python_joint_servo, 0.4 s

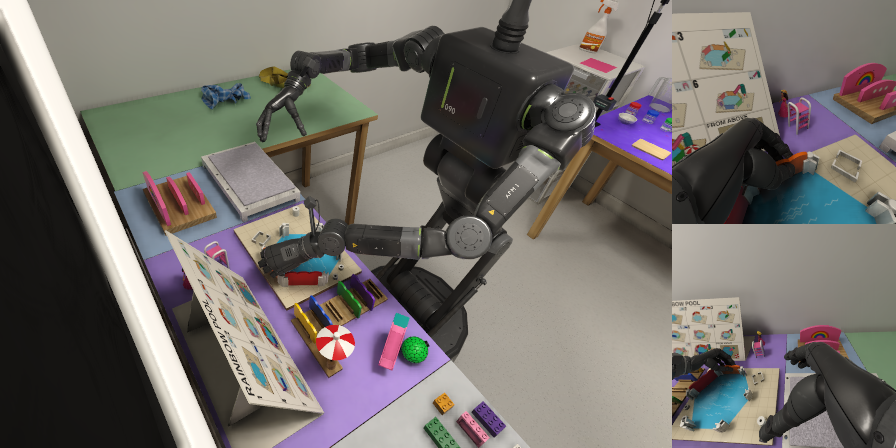R joints -17 64 19 121 74 -50 47, 409 -330 263, 16 62 -76, 97 -25 0, 96, tips 15 -12 123, 21 106 124, 4 106 125, -13 107 122, -28 104 102. L joints 49 7 -67 57 34 -27 61, 587 -92 63, 4 -57 -82, -99 7 -10, 2, tips 15 -37 125, 21 -55 126, 4 -53 126, -12 -51 122, -27 -52 109. Torso joints 381. Base. Camera 884 550 884, -45 -56 -70, -82 56 8
right.servo_j([-0.297, 1.122, 0.329, 2.109, 1.297, -0.876, 0.827])
right.gripper.move(0.096)
right.move_thumb(0.015, -0.012, 0.123)
right.move_index(0.021, 0.106, 0.124)
right.move_middle(0.004, 0.106, 0.125)
right.move_ring(-0.013, 0.107, 0.122)
right.move_little(-0.028, 0.104, 0.102)
left.servo_j([0.850, 0.117, -1.178, 0.997, 0.597, -0.480, 1.056])
left.gripper.move(0.002)
left.move_thumb(0.015, -0.037, 0.125)
left.move_index(0.021, -0.055, 0.126)
left.move_middle(0.004, -0.053, 0.126)
left.move_ring(-0.012, -0.051, 0.122)
left.move_little(-0.027, -0.052, 0.109)
torso.move(0.381)
base.move(0.000, 0.000, 0.000)

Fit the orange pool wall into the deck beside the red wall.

left.servo_j([0.846, 0.111, -1.180, 0.978, 0.599, -0.465, 1.049])
left.gripper.move(0.004)
left.move_thumb(0.016, -0.036, 0.125)
left.move_index(0.021, -0.056, 0.126)
left.move_middle(0.004, -0.054, 0.126)
left.move_ring(-0.012, -0.053, 0.122)
left.move_little(-0.027, -0.054, 0.109)
